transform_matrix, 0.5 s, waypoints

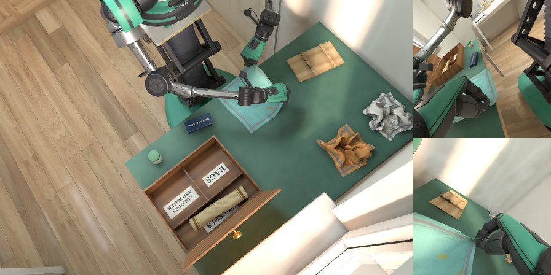R 527 154 888, 13 34 -93, 29 89 36, 0, tips 15 40 125, 24 50 125, 8 50 126, -10 43 56, -22 42 51. L 307 151 886, 1 -2 -100, -18 98 -2, 0, tips 13 -42 124, 25 -48 125, 3 -50 126, -10 -43 56, -22 -42 51. Base. Camera 953 -352 2203, -34 11 -93, 58 80 -12
right matrix: -0.947 0.293 0.130 0.527 0.320 0.885 0.338 0.154 -0.016 0.361 -0.932 0.888; gripper: 0.000; thumb: 0.015 0.040 0.125; index: 0.024 0.050 0.125; middle: 0.008 0.050 0.126; ring: -0.010 0.043 0.056; little: -0.022 0.042 0.051
left matrix: -0.984 -0.178 0.013 0.307 -0.178 0.984 -0.021 0.151 -0.009 -0.023 -1.000 0.886; gripper: 0.000; thumb: 0.013 -0.042 0.124; index: 0.025 -0.048 0.125; middle: 0.003 -0.050 0.126; ring: -0.010 -0.043 0.056; little: -0.022 -0.042 0.051
base: 0.000 0.000 0.000

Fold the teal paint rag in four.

right matrix: -0.958 0.260 0.119 0.529 0.285 0.888 0.360 0.113 -0.012 0.379 -0.925 0.905; thumb: 0.017 0.062 0.117; index: 0.021 0.042 0.122; middle: 0.005 0.038 0.120; ring: -0.010 0.043 0.055
left matrix: -0.984 -0.178 -0.001 0.308 -0.178 0.983 0.041 0.107 -0.006 0.041 -0.999 0.904; thumb: 0.017 -0.061 0.117; index: 0.021 -0.040 0.122; middle: 0.005 -0.040 0.121; ring: -0.011 -0.042 0.056; little: -0.021 -0.041 0.051
